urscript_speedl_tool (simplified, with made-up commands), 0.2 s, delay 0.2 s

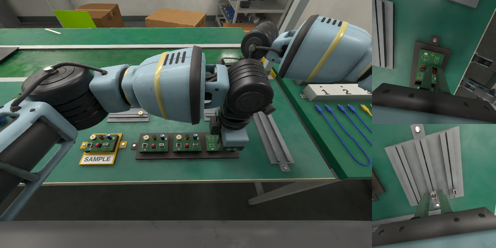R 187 371 374, 0 100 0, -1 0 100, 23. L 103 363 189, 0 100 0, 3 0 -100, 11. Base. Head 0 54. Camera 399, 0 81 58, 100 0 0

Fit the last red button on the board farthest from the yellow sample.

right: speedl(in_tool([0.000, 0.000, 0.000, 0.00, 0.00, 0.00]), a=5)
right: rq_move(240)
left: speedl(in_tool([0.000, 0.000, 0.000, 0.00, 0.00, 0.00]), a=5)
left: rq_move(194)
set_base([0.000, 0.000, 0.00])
set_head([0.00, 0.00])
